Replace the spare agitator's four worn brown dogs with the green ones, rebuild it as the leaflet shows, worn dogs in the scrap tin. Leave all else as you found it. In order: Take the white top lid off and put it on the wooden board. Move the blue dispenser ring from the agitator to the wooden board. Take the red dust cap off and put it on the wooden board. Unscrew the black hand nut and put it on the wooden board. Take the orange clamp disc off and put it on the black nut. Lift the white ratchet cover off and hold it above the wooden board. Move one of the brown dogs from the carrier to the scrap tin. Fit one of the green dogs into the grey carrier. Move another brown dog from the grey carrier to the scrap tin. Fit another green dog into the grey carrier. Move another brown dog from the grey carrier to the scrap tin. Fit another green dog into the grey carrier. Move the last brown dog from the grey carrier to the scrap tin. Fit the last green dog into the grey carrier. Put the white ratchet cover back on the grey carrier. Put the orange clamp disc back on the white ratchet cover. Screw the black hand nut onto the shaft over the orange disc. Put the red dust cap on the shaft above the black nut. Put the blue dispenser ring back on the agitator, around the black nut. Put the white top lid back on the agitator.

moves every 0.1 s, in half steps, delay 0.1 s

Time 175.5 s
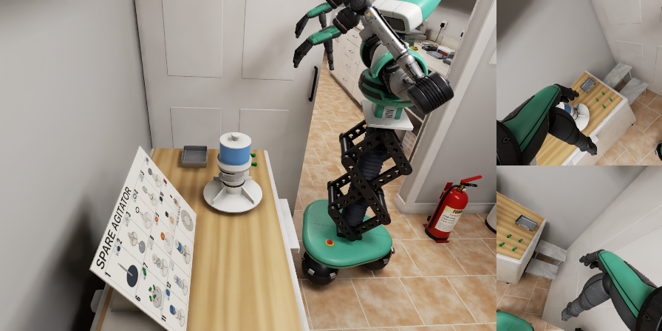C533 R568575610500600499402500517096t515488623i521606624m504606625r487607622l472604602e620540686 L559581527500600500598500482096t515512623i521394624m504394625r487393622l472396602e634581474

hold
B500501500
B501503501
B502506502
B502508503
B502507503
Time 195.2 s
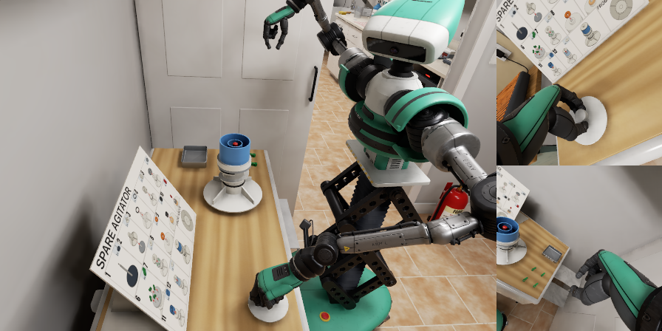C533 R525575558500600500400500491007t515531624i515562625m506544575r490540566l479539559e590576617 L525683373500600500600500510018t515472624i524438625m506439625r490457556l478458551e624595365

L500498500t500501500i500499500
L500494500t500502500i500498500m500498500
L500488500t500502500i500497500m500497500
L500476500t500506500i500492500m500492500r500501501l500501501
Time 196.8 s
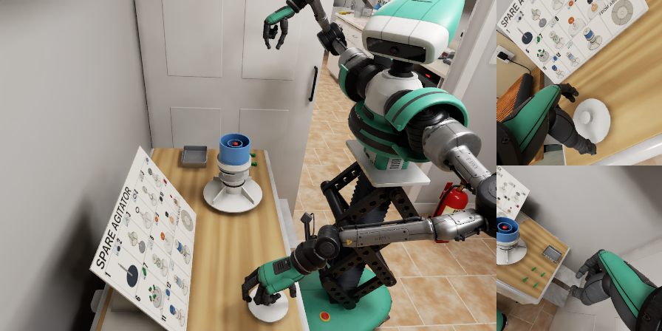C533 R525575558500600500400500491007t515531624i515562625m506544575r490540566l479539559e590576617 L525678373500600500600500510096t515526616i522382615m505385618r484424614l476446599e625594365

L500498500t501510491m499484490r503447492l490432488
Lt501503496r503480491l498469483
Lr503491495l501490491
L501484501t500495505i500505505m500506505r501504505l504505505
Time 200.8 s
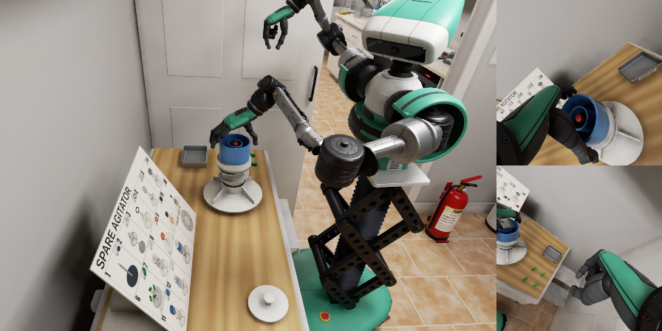C533 R525575558500600500400500491007t515531624i515562625m506544575r490540566l479539559e590576617 L497636479500600500600500509096t515521618i521385619m504385620r487384617l472387596e557599404

hold
L500500500
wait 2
Lt500496503i500506503m500506503r500506503l500505503
hold
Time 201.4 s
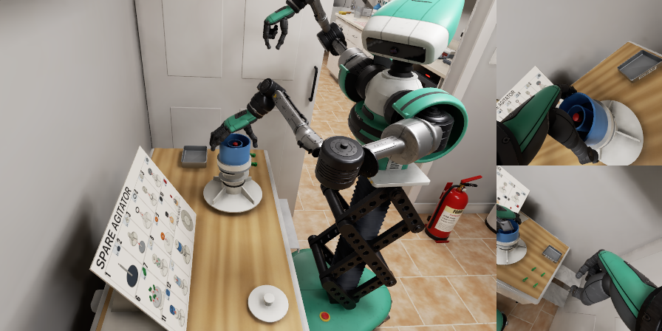C533 R525575558500600500400500491007t515531624i515562625m506544575r490540566l479539559e590576617 L497637479500600500600500509096t515521618i521386620m504385621r487385617l472388597e557600404

Li500506503m500505503r500506503l500504503
Lt500495503i500504503m500505503r500505503l500505504
Li500503502m500504502r500504502
Lt500499500i500504502m500505501r500504501l500505503
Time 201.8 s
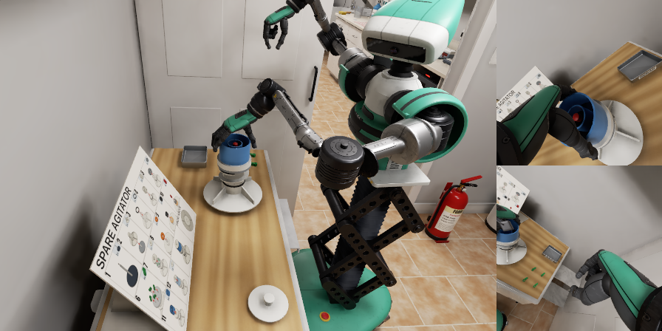C533 R525575558500600500400500491007t515531624i515562625m506544575r490540566l479539559e590576617 L497637479500600500600500509096t515518621i521391623m504393625r487392621l472395602e557600404

L499500499i500501500m500505500r500505500l500504502
Lm500505500r500506500
Lm500506501r500506500l500500501
Lm500506501r500506500l500499500
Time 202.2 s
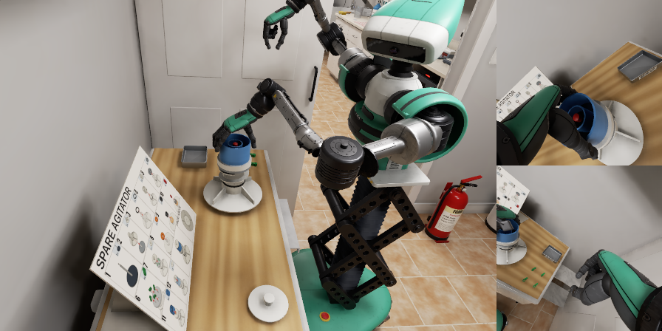C533 R525575558500600500400500491007t515531624i515562625m506544575r490540566l479539559e590576617 L497637479500600500600500509096t515517620i521392623m504399625r487400621l472398603e557600404

Lm500505500r500506500
Lt500491503i500504501m500502500r500499500l501503502
L500496500t500471505i500514504m500507500r500498500
L500492500t501452503i499524504m500512500
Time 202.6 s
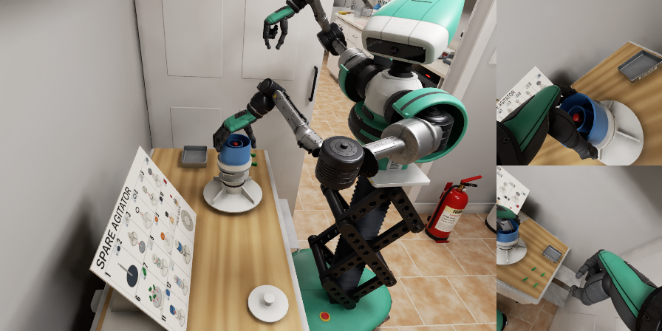C533 R525575558500600500400500491007t515531624i515562625m506544575r490540566l479539559e590576617 L497637479500600500600500509096t516513622i521396624m504400625r487401621l472400605e557600404

L500488500t501451500i499524504m500517500
L499486499t501454500i499526505m500522499r500501500
L497484500501500501500t501454500i499527505m501524498r500504501l500502501
L499484499i499530505r500509501
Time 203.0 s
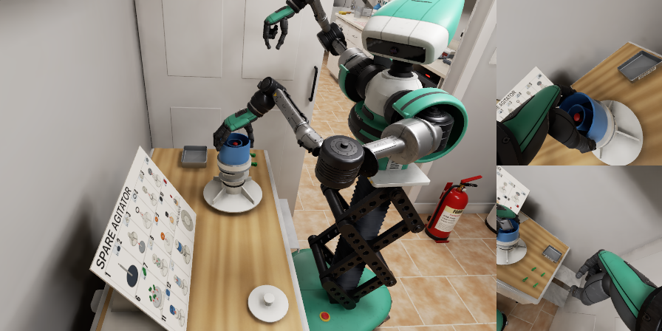C533 R525575558500600500400500491007t515531624i515562625m506544575r490540566l479539559e590576617 L497635479500600500600500509096t516507623i522393624m503399626r487401621l472401605e557599404

L500490500m501523498l500502501
L500490500
L500488500
L500484500
